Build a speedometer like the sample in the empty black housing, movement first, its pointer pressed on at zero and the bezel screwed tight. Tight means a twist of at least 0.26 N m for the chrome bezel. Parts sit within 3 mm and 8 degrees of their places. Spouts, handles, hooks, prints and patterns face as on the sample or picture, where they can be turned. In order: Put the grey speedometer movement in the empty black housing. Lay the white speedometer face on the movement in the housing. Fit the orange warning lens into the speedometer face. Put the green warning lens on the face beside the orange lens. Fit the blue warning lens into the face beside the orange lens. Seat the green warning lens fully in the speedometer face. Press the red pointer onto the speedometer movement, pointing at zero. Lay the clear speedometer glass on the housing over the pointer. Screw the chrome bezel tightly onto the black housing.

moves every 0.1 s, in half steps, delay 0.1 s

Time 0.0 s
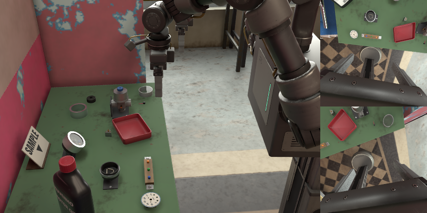C532 R519635583500600500503500600110e573551616 L498627487500600500503500600110e547538440

hold
R500494500 L500494500
R500480500e500482500 L500482500e500482500
R500464500e500464500 L502464499e500464500
R502450499e502452499 L502448499e502452499
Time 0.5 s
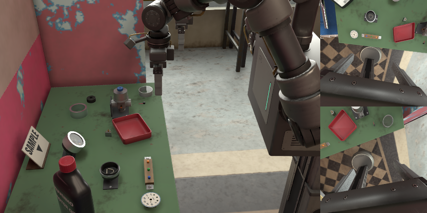C532 R519631584500600500503500600110e573547616 L497624487500600500503500600110e547535440

R502446499e503450497 L502446499e504452498
R502448499e503452497 L500448500e502454499
R500454500e500456500 L500454500e500456500
R499462498e496460502 L500462500e498458501
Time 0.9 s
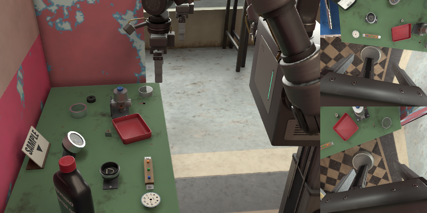C532 R520620583500600500503500600110e574538616 L498613487500600500503500600110e547525439

R499474498e493466505 L500474500e494464500
R500490500 Le494480500
hold
hold
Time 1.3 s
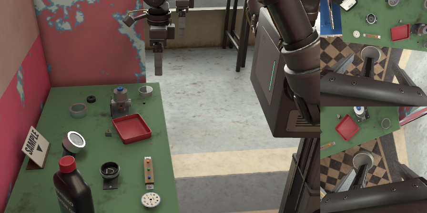C532 R520617583500600500503500600110e573533616 L498610487500600500503500600110e546520439

hold
hold
L499500498 B500500501
B501500509
B503500526
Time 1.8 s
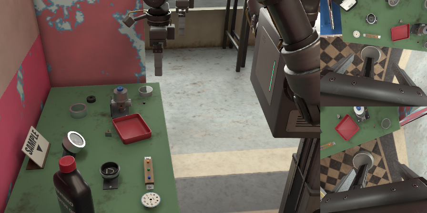C532 R519617583500600500502500600110e572534616 L498610486500600500502500600110e547521439

R497500497 B505500544
L497500493 B507500557
B507500560
R497498493 B507500555
